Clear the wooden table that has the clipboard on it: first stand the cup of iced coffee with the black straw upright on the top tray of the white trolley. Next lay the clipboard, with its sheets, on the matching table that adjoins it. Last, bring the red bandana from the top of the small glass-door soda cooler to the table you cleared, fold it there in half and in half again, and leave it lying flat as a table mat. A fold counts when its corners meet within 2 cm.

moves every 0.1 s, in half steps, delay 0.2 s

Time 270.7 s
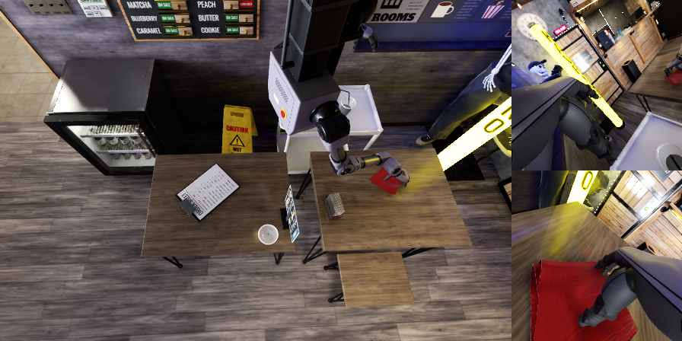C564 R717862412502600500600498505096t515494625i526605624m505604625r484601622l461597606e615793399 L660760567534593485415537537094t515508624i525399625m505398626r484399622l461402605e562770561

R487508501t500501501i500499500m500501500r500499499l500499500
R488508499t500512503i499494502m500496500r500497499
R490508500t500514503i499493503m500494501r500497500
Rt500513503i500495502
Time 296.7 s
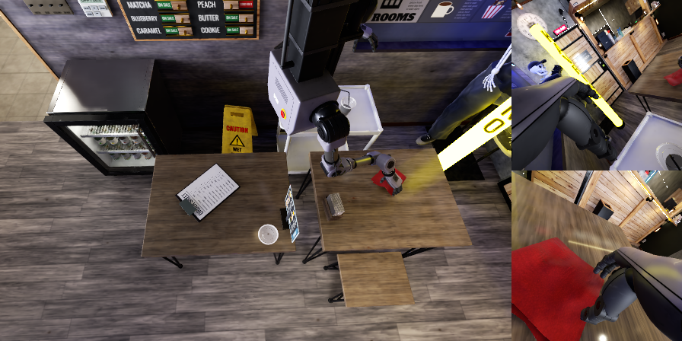C564 R705859400500600499584499445070t514505625i524589626m505590625r485590622l463590609e605797398 L660760567534593485415537537094t515508624i525399625m505398626r484399622l461402605e562770561

R500508500
R500504500
hold
hold
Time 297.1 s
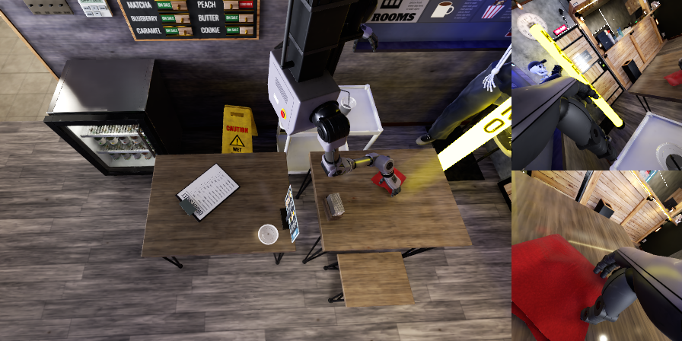C564 R705861400500600499584499445070t514505625i524589626m505590625r485590622l463590609e605796398 L660760567534593485415537537094t515508624i525399625m505398626r484399622l461402605e562770561

hold
R500502500t501499500
R500504500
R500506500
R500508500
hold
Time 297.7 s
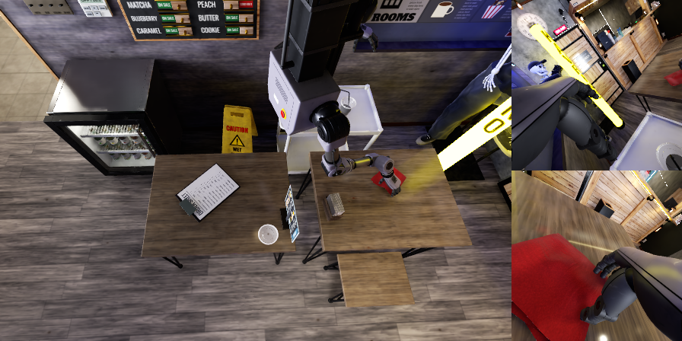C564 R705861400500600499584499445070t515504625i524589626m505590625r485590622l463590609e605796398 L660760567534593485415537537094t515508624i525399625m505398626r484399622l461402605e562770561

hold
R497508501t501500500i500501500
Rm500501500
hold
